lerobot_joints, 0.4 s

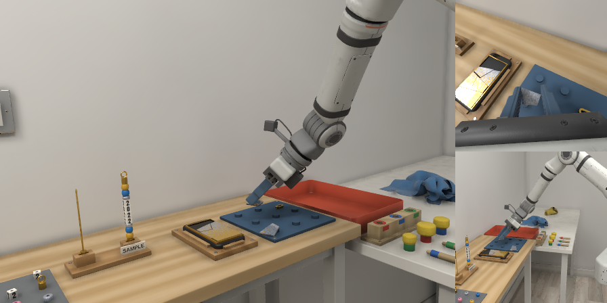R joints -1 48 96 -99 -36 -124, 718 141 67, 39 58 -71, 82 -57 -1, 33. Torso joints 544. Camera -109 401 320, 96 -23 -17, -24 -97 -5
{"j1.pos": -1.1, "j2.pos": 48.0, "j3.pos": 96.1, "j4.pos": -98.8, "j5.pos": -35.6, "j6.pos": -123.7, "grip.pos": 30, "t1.pos": 543.7}

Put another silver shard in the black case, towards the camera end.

{"j1.pos": -11.9, "j2.pos": 45.4, "j3.pos": 102.0, "j4.pos": -80.4, "j5.pos": -23.5, "j6.pos": -127.5, "grip.pos": 28, "t1.pos": 543.7}
